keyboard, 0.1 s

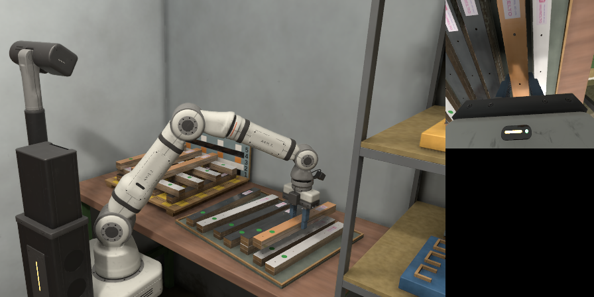R 260 612 1174, 0 100 0, 67 0 -74, 34. Base. Camera 694, 1 30 95, 100 -2 0

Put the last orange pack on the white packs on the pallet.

> a12 r6 w13 x34
